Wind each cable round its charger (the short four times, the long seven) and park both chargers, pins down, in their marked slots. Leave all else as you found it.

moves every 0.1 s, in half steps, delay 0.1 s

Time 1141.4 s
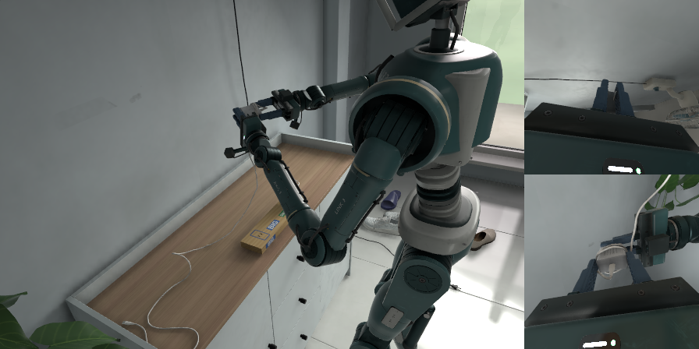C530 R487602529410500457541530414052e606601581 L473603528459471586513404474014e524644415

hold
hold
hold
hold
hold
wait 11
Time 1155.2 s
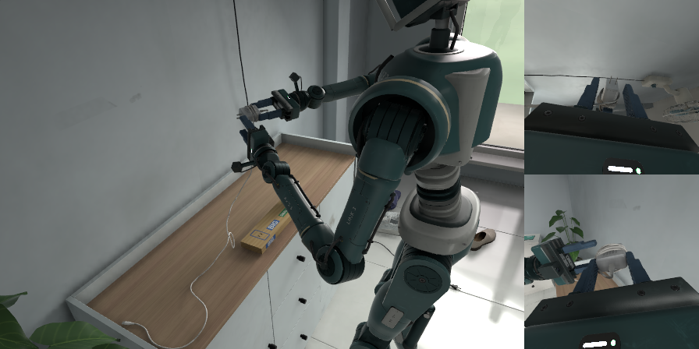C530 R486602529410500456458470586050e606601581 L478609517459471586512404473044e532646404

hold
L493494510496498504483
L485486521494498508500
L480480535497498510500
L476480543496496508500
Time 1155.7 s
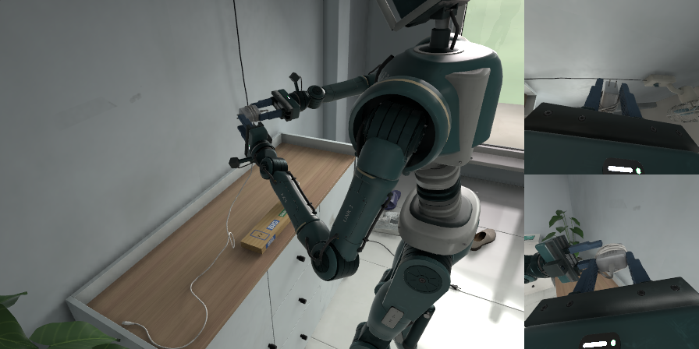C530 R487602529410500456458470586050e606601581 L476606521459471586518405476027e528645408

L480484535
L487490523
L497496510
hold
L500500500
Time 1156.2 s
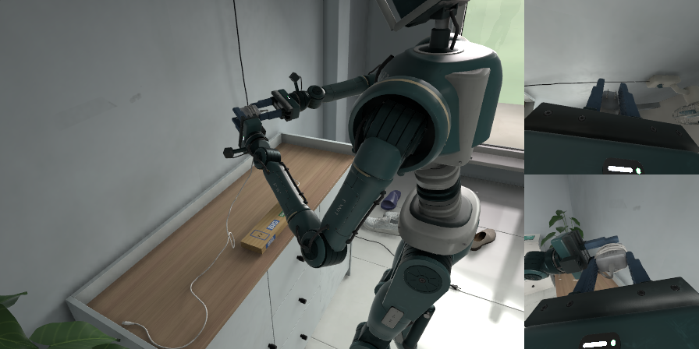C530 R486602529410500456458470586050e606601581 L473604527459471586520405477027e524644414

L500500500500500500473
hold
hold
hold
hold
hold
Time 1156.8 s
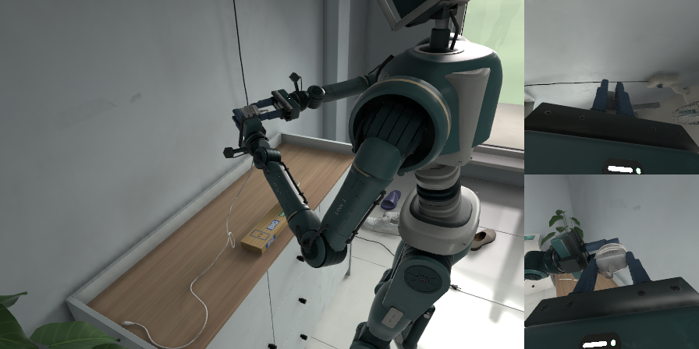C530 R487602529410500456458470586050e606601581 L473604527459471586520405477014e524644414

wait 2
R500498500500500500514
hold
R502500500
hold
R500502500500500500514
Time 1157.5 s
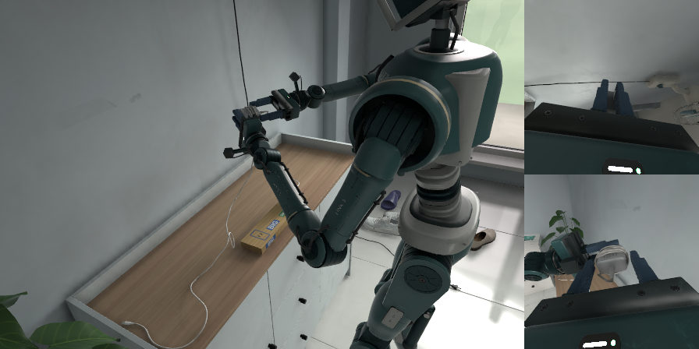C530 R487602529410500456458470586064e606601581 L473604527459471586520405478014e524644414

hold
hold
hold
R500500500506500504500
R500500500521500511500
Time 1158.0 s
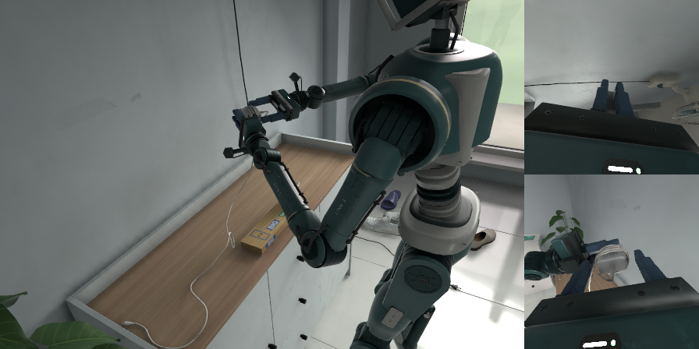C530 R487602529410500456458470586078e606601581 L473604527459471586520405478014e524644414

R500500500541498522500
R500500500564498532500
R500502500582498541500 L498500500
R500498498595500547500 L496500498
R500500498599500550500 L492500496502502498500
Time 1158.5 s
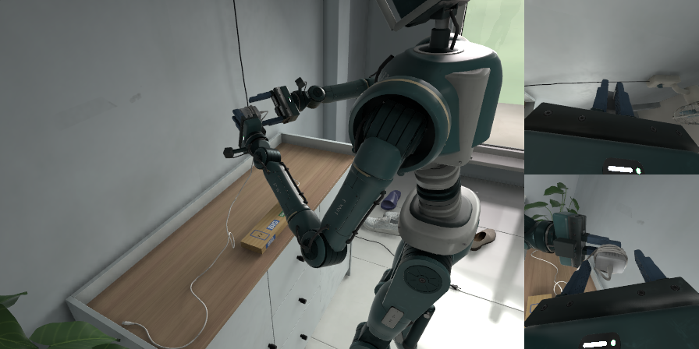C530 R487602529411499455470426560078e606606579 L473604527459471586520405478014e524644414

R500498500603500552500 L488502493502502496500
R502504500591502545500 L486502493502502496500
R500498500568504532500 L488500495502500496500
R500498500553506523500 L490502497502500496500
R500498500547508519500e503540478 L490502497
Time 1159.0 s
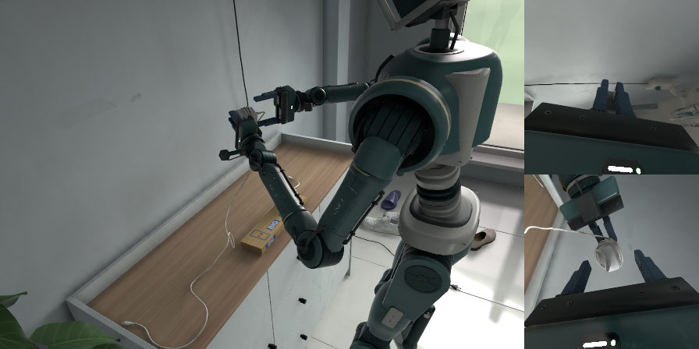C530 R487602529410500457508402482078e607609578 L469604525459471586517404476014e522643413

R500500502551506519500 L490500495502502498500
R498500502572504530500 L486500495504502496500
R498500500592500541500 L484502495504502494500
R500502500603496544500 L490502497
R502500500605492548500
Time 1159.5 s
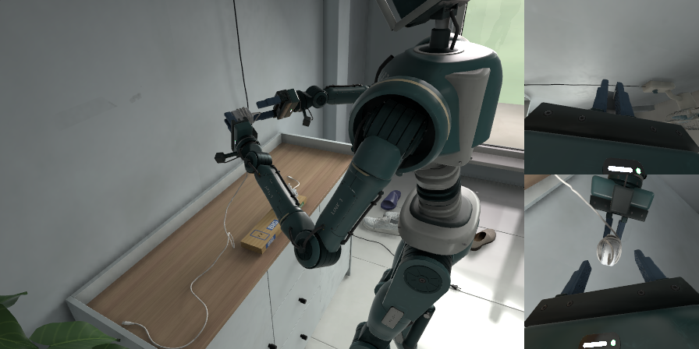C530 R486602529408502462529436428078e607612576 L466605524459471586513404474014e520642412

R502500500603490550500 L500500500
R502500500603490552500
R500500500603494552500
R500502500603498550500
R500502500603498550500
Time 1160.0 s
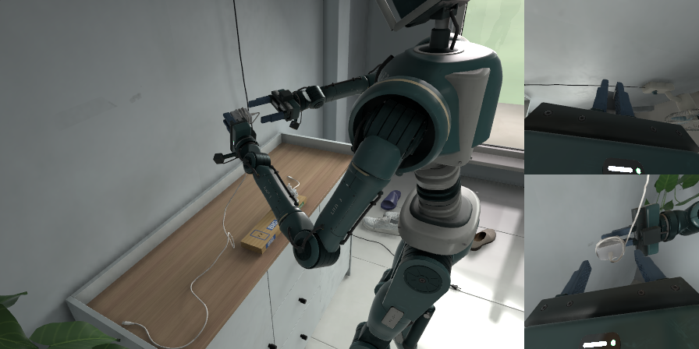C530 R487602529410499456540540418078e606601581 L465605524459471586513404474014e520642411

R500500500603500552500
R500500500601500552500
R502498498601500550500
R500498500601500552500
R500500500603500552500
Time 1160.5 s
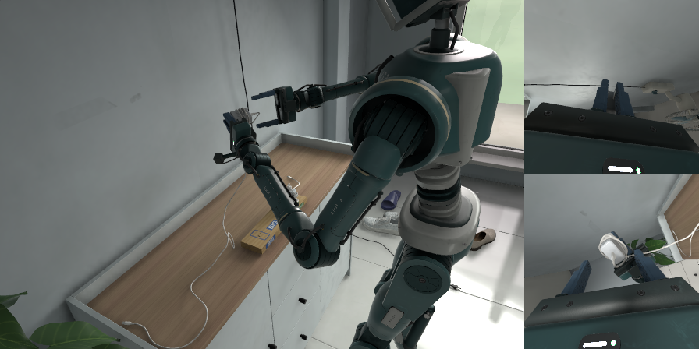C530 R487602529411500455503600493078e606600581 L465605524459471586513404474014e520642411

R500502500601500550500
R500498500603500552500
R500500500603500554500
R500500500601500552500
R500500500601500552500
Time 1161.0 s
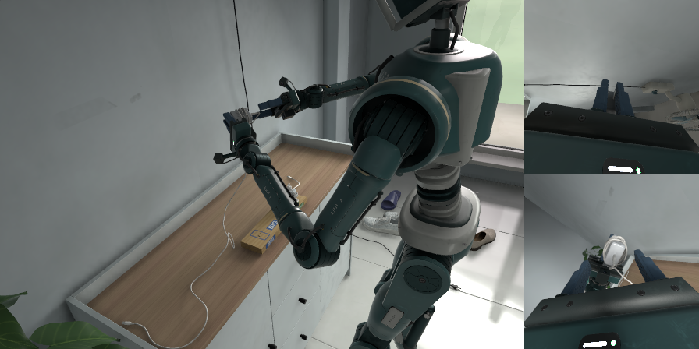C530 R487602529411499455459542581078e606602581 L465605524459471586513404474014e520642411

R500500500603500552500
R500500500603500552500
R500498500601500552500
R500500500603500552500
R500500498603500552500
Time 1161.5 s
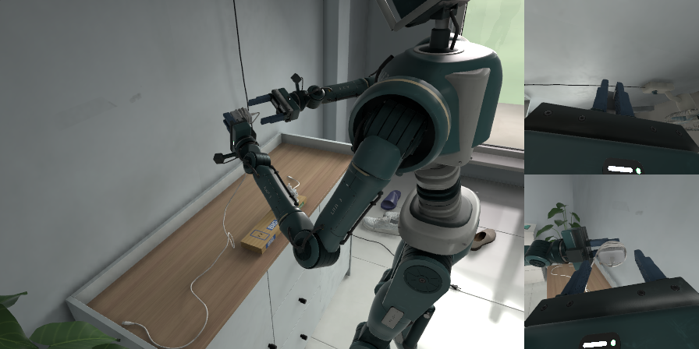C530 R487602529411499455462449577078e606604580 L465605524459471586513404474014e520642411

R500498498601500552500
R500500500601500550500
R500500502584504541500
R500500500568506532500
R500498500562506527500e503526486
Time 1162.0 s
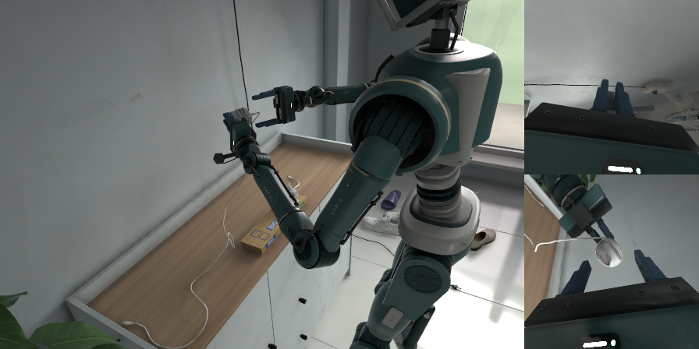C530 R487602529410500456500400500078e607609578 L465605524459471586513404474013e520642411

R500500500572506530500
R500500502588504537500
R500500500601502542500
R500500500605500546500
R500500500607496548484
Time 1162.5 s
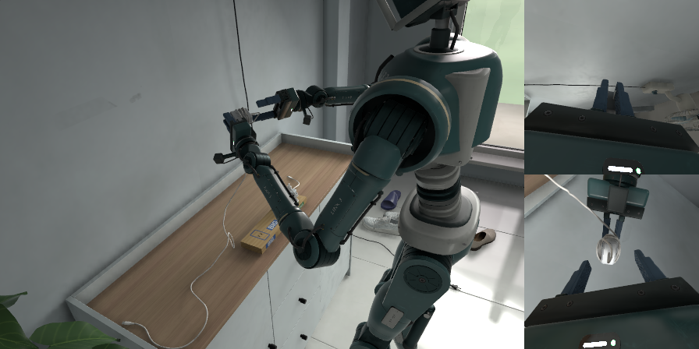C530 R487602529408502461527432432078e607611577 L465605524459471586513404474013e520642411

R500500500605490550500
R500502500591490545500
R502502500566494532500
R502500500541498520500
hold
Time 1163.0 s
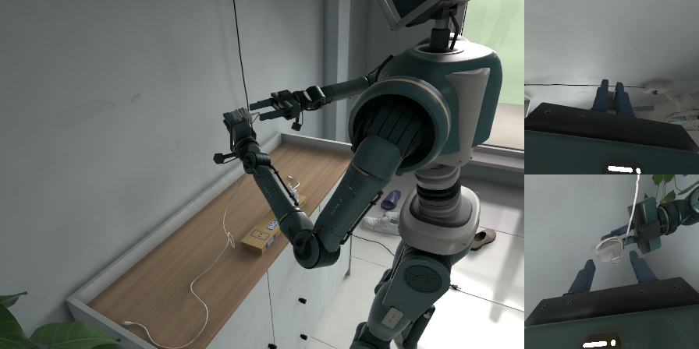C530 R487602529410500457542525413062e606601581 L465605524459471586513404474013e520642411

hold
hold
R500500500500500500500
R500500500500500500494 L502498500
L506496500
L510494499
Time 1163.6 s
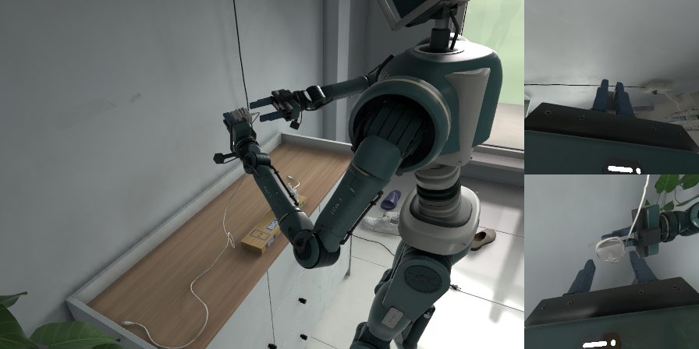C530 R487602529410500457541530414062e606601581 L466605524459471586513404474013e520642411

L510494501
L510494501
L510494501
L510496501
L510498503
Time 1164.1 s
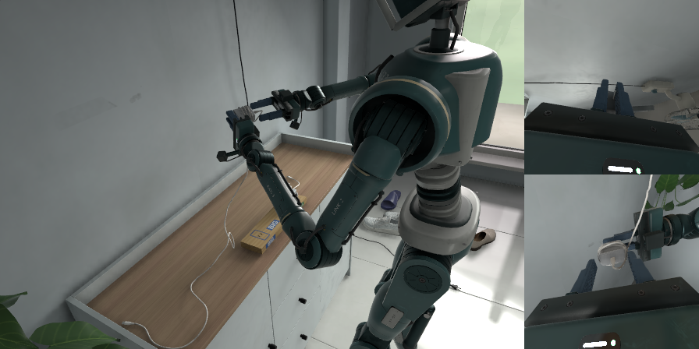C530 R487602529410500457541529414056e606601581 L468603524459471586513404474013e521643412

L510498505
L510500505
L510500505
L512500505
L514500505
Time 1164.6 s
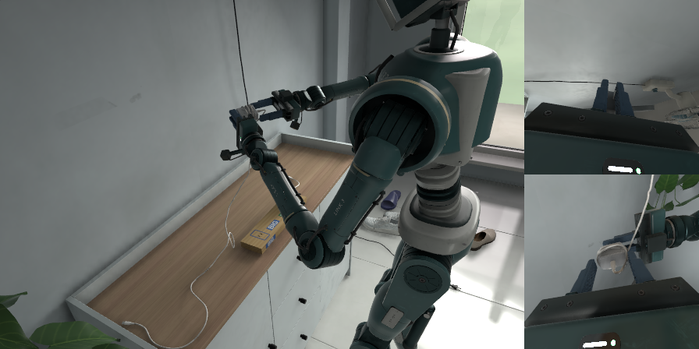C530 R487602529410500456542529414056e606601581 L471603525458471586513404474013e523644413

L512500505
hold
hold
R498498500500500500490
R498498500500500500490
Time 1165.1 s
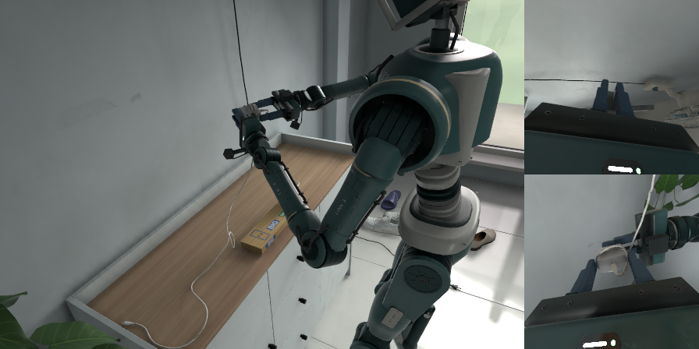C530 R487602529410500456542529414056e606600581 L473603526459471586513404474013e524644414

R498498502500502500460
R498498500500502502460
R498498500500500502490
R498498500500500500490
R498498500500500500490
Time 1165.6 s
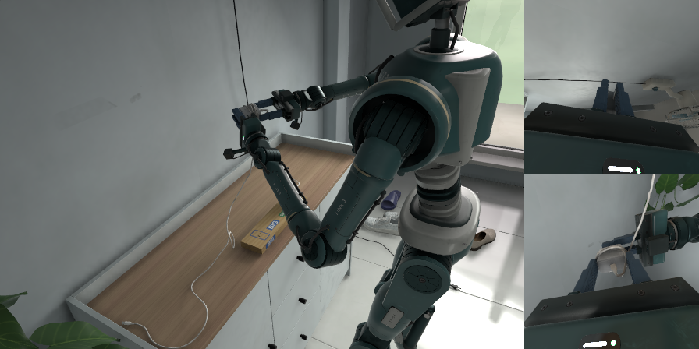C530 R487602529410500456542530414050e606600581 L473603526459471586513404473013e524644414

hold
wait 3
L502502500500500500513
hold
hold
hold
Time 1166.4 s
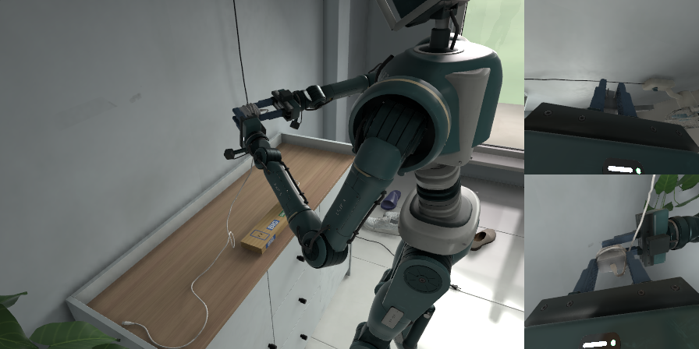C530 R487602529410500456542530414050e606600581 L473603526458471586513404473027e525644414

L503502490498500500533
L514510469
L527520446496500504500
L540530424491498515500
L546536423480494533500
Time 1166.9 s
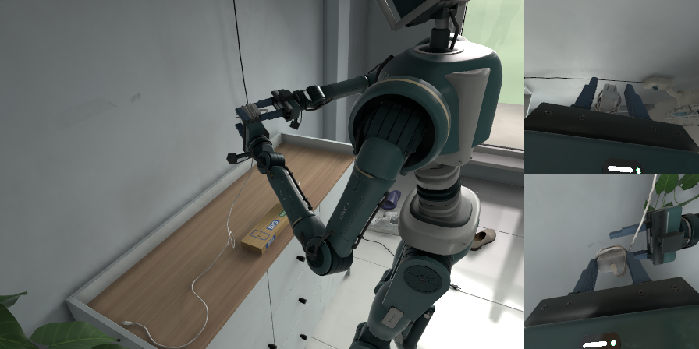C530 R487602529410500456542530414050e606600581 L476605520459472587514404475053e527645407

L540534456463490560500
L529530488450486579500
L524530501445484585500
L522530503443484585500e456470468
L520528501445484585500e450466475
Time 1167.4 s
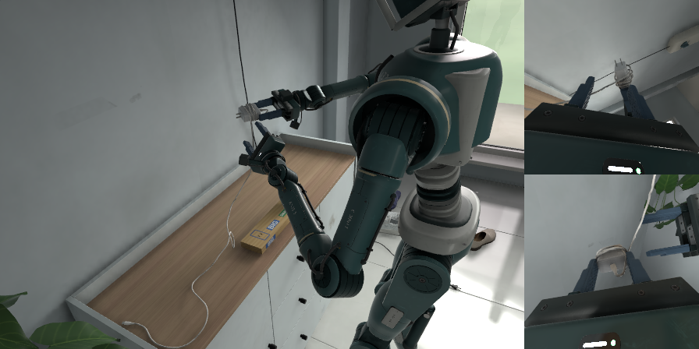C530 R487602529410500456542530414050e606600581 L485615509463482591565425511059e526641388

L520528501447486583500e447462481
L516524501452486575500
L512520501461488560500
L508514500471492546500
L506510500480496529500
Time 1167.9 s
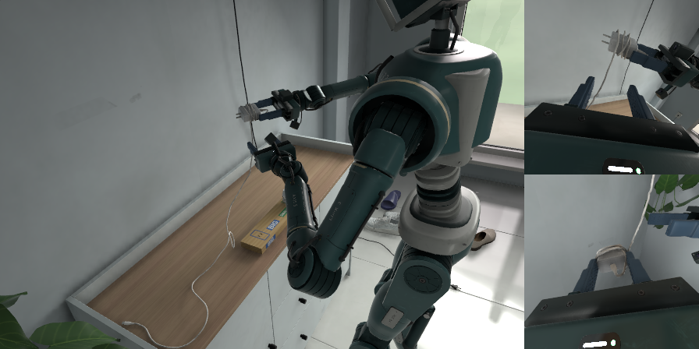C530 R487602529410500456542530414050e606600581 L490621509459498591591498541059e515632384

L504504500491498513500
hold
hold
L500500500
L494500502496500506487
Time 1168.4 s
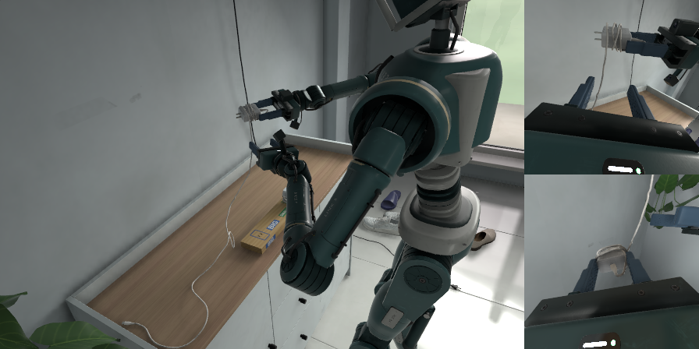C530 R487602529410500456542530414050e606600581 L491623509457500590589514543059e512630384

L484502507489500521500
L471502516484500535500
L458502532480500543500
L453502547480500541500
L459500554487500525500
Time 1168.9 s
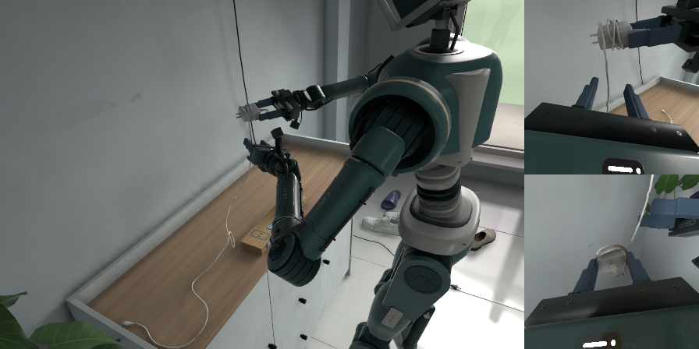C530 R487602529410500456542530414050e606600581 L483623514457500590581543539046e506627388

L471500552
L480500541
L489500525500500500462
L497502512500500498500
L502502506502500496500
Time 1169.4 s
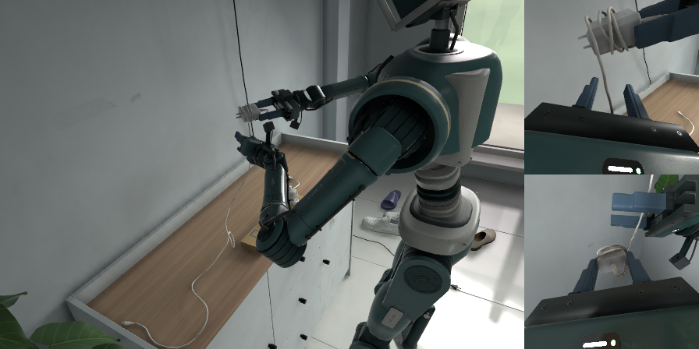C530 R487602529410500456542530414050e606600581 L477623525457500590578550537046e501625399

L506502506504500492500
L509504510505500488500
L513506515509500483500
L517506519511500477500
L519508523513500473500
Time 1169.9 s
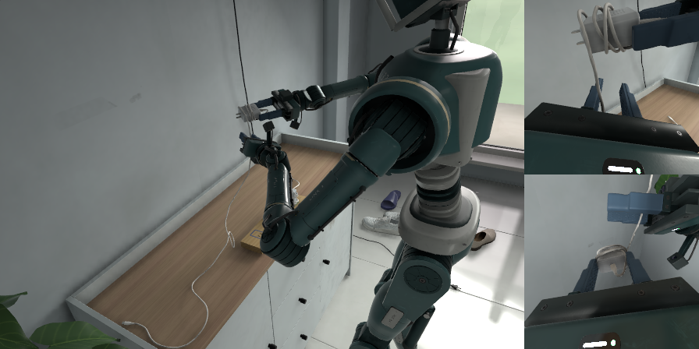C530 R487602529410500456542530414050e606600581 L479624528457500590583539539026e502628402

L517508521511498475500
hold
L502500502502500496497
hold
hold
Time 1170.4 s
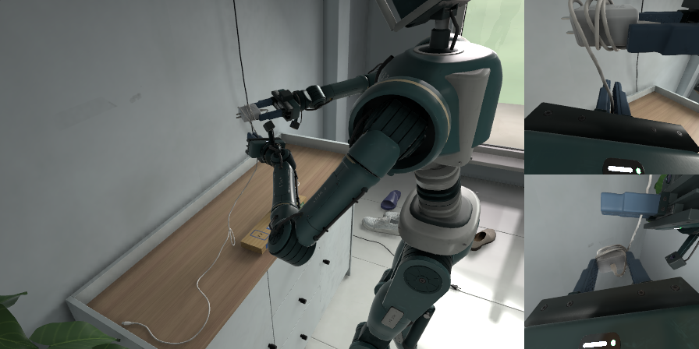C530 R487602529410501456542530414050e606600581 L482625531457501590588524542003e506632407

L500500500500500502505
hold
hold
L502500500
hold
R500500500494500498500 L502500502502500498500
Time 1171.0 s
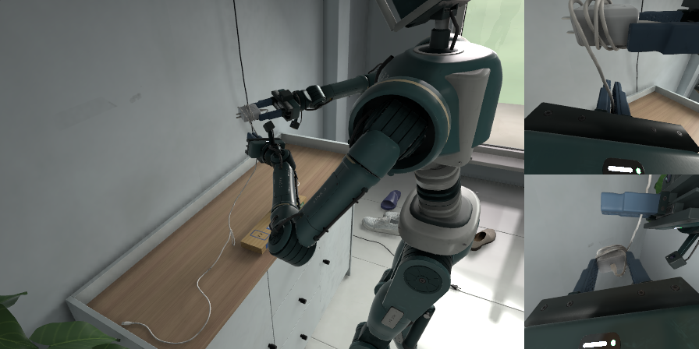C530 R487602529410500456542530414050e606600581 L482625531457500590587525542006e506632406

R500498500471500488500 L509504512505500488500
R500498500444498475500 L513508517509500481500
R500500500422498462500 L509504512
R500500500405500453500 L500498504500500502500
R500498498401500450500 L490494499495500512500
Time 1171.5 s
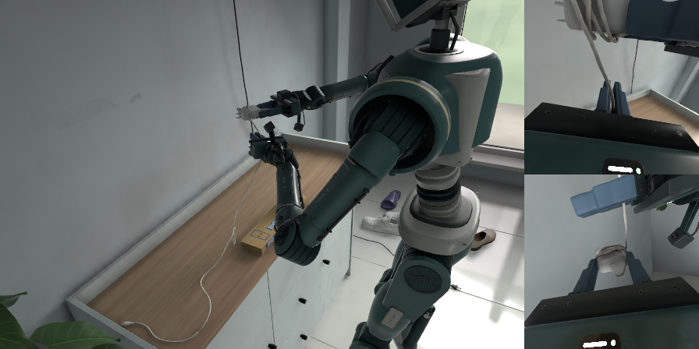C530 R487602529410500456543478413050e605599582 L484626534457500590589516543006e509635409

R500498498399500450500 L486494499489500519500
R500498500399500450500 L484492501487500525500
R500498500399500452500 L484492501487500527500
R500498500401500452500 L484492501487500525500
R500498500403500451500 L484492501489500523500
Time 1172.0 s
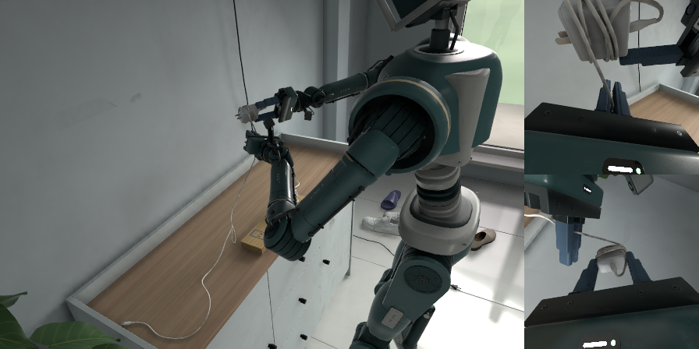C530 R487602529410500455517407466050e605597582 L481624534457500590585535540006e503630409

R498498502418502459500 L490496499493500516500e494492498
R500496500432506468500 L494498498495500510500
R500498500438506471500 L496498500496500508500
R500498500428508466500
R498496500411510457500
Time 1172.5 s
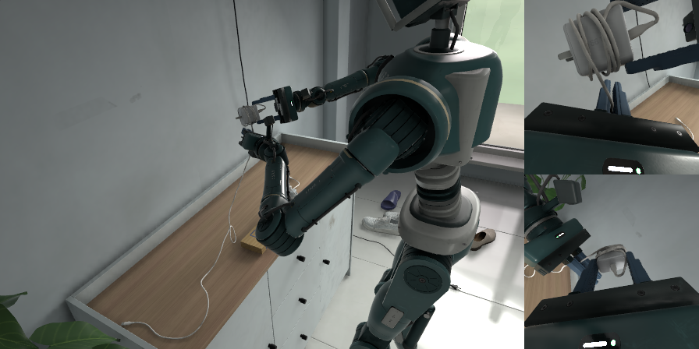C530 R487603529410501457481410538050e604594583 L478622534457501590578550537006e500626409

R500496500399508454500
R500492498395506456500
R500496498395502458500
R498496498393498458500
R500498498395494458500
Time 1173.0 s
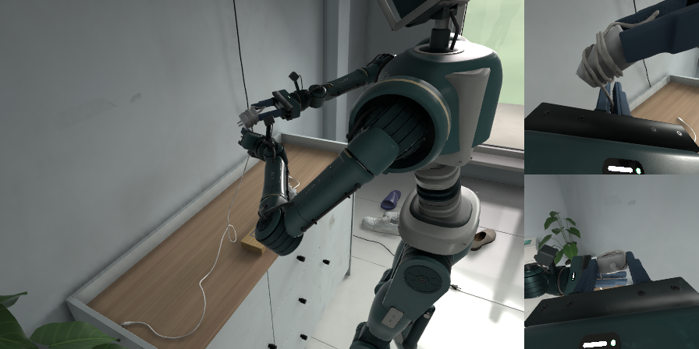C530 R487602529408503461461488591051e604594583 L477622534457500590578550537006e500626409

R502496498395492456500
R502494494395494456500
R500496494395498452500
R500500498397500450500
R500500500399500450500
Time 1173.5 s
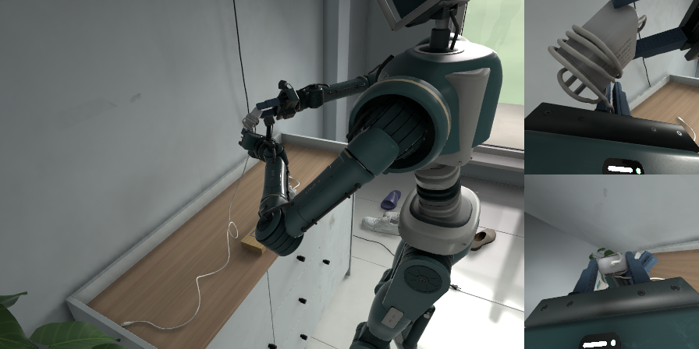C530 R487602529410500455474581552050e606601581 L478623534457501590578550537006e500626409

R502502500399500450500 L502498500502500498500
R500500500399500450500 L500498500504500496500
R500500500401500450500 L500500500504500494500
R500500500399500448500 L500500500502500494500
R500500500399500448500 L500500500504500494500
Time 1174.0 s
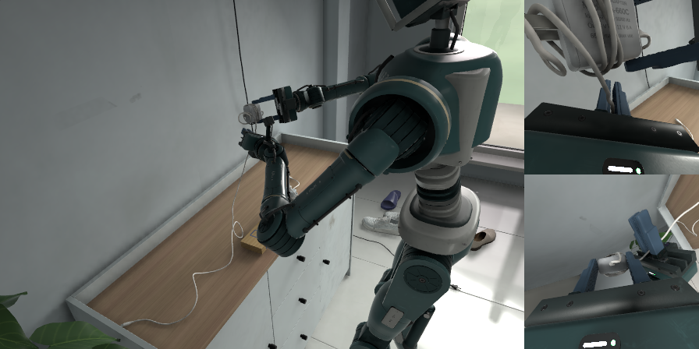C530 R487602529410499456523585453050e606600581 L478623534457500590580547538006e501627409

R500500500399500450500 L500500500504500494500
R500500500401500450500 L502500500502500494500
R500500500399500450500
R500498500399500452500 L500500500
R500498500399500452500
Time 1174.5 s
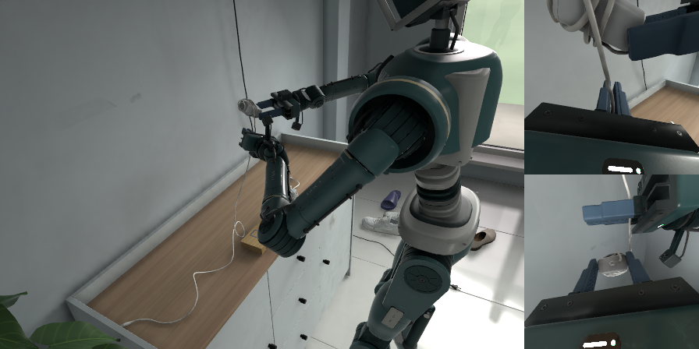C530 R487602529410500456544495410050e605600582 L478622534457501590582542539006e501627409

R500498500399498450500
R500498500399500450500
R500498500401500450500
R502500498399500450500
R500498502399500450500e490462509 L498500498
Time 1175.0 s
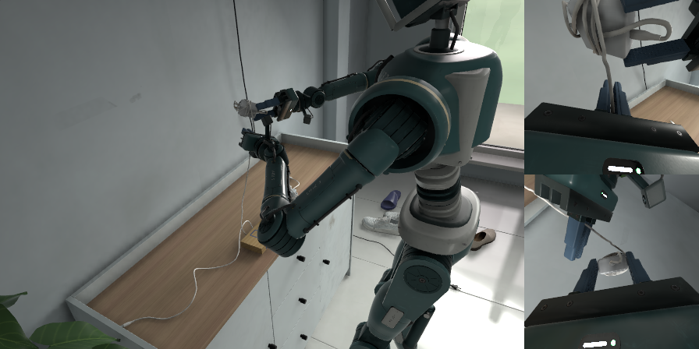C530 R487602529411500455523415453050e605596583 L478623534457501590582542539006e501627409

R500500500401500452500
R500498500411504455500e500486504 L498500498
R502500498422508460500e496484502 L498500500
R500500500430510464500 L498500500
R498500502424506462500 L498500498
